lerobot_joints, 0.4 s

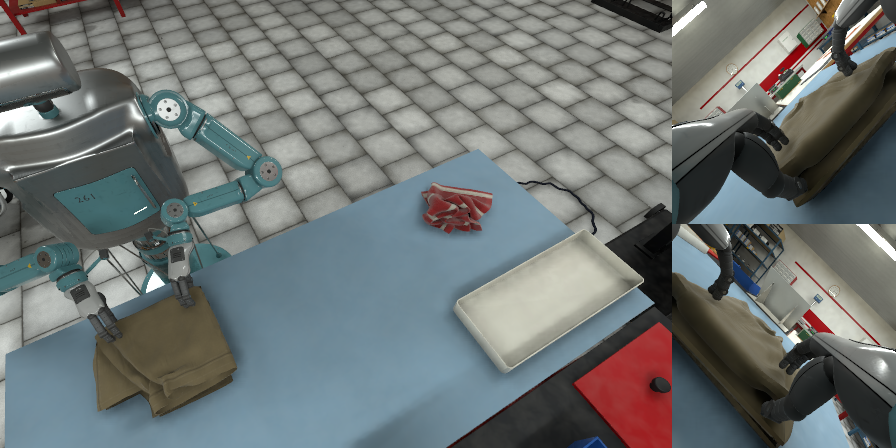R joints 24 34 -55 136 -17 -77 56, 435 -100 62, 40 7 -91, 90 16 41, 56, tips 15 12 125, 21 82 126, 4 82 125. L joints 40 40 -72 135 -14 -79 69, 437 93 62, 40 -8 -91, -89 20 -41, 56, tips 15 -11 124, 21 -82 125, 4 -82 125. Torso joints 271. Base. Camera 1011 258 956, -53 26 -81, 47 88 -2
{"right_j1.pos": 24.1, "right_j2.pos": 34.4, "right_j3.pos": -55.3, "right_j4.pos": 135.7, "right_j5.pos": -17.3, "right_j6.pos": -76.9, "right_j7.pos": 56.2, "right_grip.pos": 58, "right_thumb_x.pos": 14.7, "right_thumb_y.pos": 11.6, "right_thumb_z.pos": 124.7, "right_index_x.pos": 21.1, "right_index_y.pos": 82.0, "right_index_z.pos": 125.5, "right_middle_x.pos": 4.2, "right_middle_y.pos": 82.1, "right_middle_z.pos": 125.1, "left_j1.pos": 39.8, "left_j2.pos": 40.4, "left_j3.pos": -71.5, "left_j4.pos": 135.0, "left_j5.pos": -14.4, "left_j6.pos": -78.5, "left_j7.pos": 69.1, "left_grip.pos": 58, "left_thumb_x.pos": 15.0, "left_thumb_y.pos": -11.0, "left_thumb_z.pos": 124.2, "left_index_x.pos": 20.8, "left_index_y.pos": -81.8, "left_index_z.pos": 125.5, "left_middle_x.pos": 3.9, "left_middle_y.pos": -81.8, "left_middle_z.pos": 125.3, "t1.pos": 270.6, "forward.pos": 0.0, "left.pos": 0.0, "turn_left.pos": 0.0}

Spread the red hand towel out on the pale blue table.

{"right_j1.pos": 24.4, "right_j2.pos": 34.2, "right_j3.pos": -55.1, "right_j4.pos": 136.2, "right_j5.pos": -16.3, "right_j6.pos": -78.0, "right_j7.pos": 55.6, "right_grip.pos": 58, "right_thumb_x.pos": 14.9, "right_thumb_y.pos": 11.1, "right_thumb_z.pos": 124.3, "right_index_x.pos": 20.6, "right_index_y.pos": 82.3, "right_index_z.pos": 124.9, "right_middle_x.pos": 4.2, "right_middle_y.pos": 82.2, "right_middle_z.pos": 125.0, "left_j1.pos": 39.8, "left_j2.pos": 40.1, "left_j3.pos": -71.2, "left_j4.pos": 135.5, "left_j5.pos": -13.8, "left_j6.pos": -79.6, "left_j7.pos": 69.0, "left_grip.pos": 58, "left_thumb_x.pos": 14.9, "left_thumb_y.pos": -11.0, "left_thumb_z.pos": 124.2, "left_index_x.pos": 20.9, "left_index_y.pos": -82.5, "left_index_z.pos": 125.2, "left_middle_x.pos": 3.7, "left_middle_y.pos": -82.0, "left_middle_z.pos": 125.3, "t1.pos": 270.6, "forward.pos": 0.0, "left.pos": 0.2, "turn_left.pos": 0.0}
